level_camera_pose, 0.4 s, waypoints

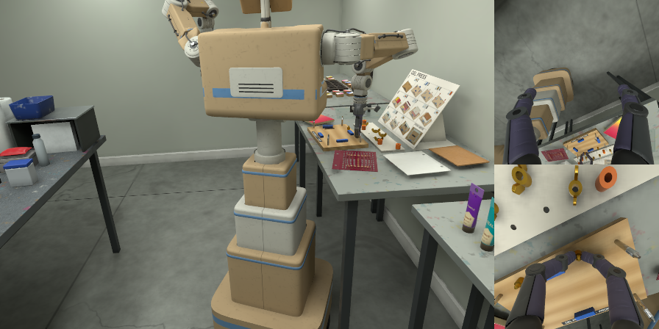R 471 557 1556, -2 100 -3, -42 -4 -91, 6, tips 0 -9 143, 0 13 145. L -203 282 1861, 0 100 0, 46 0 89, 126, tips 0 75 146, 0 -74 147. Base. Camera 1412, -2 40 92, 100 6 0
R618639639498600497458496409006t500500500i500500500 L449571715500600500546500589126t500500500i500500500 B500500500

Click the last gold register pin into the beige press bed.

R618636638500600500457500410010t500498500i500502501 L450570715
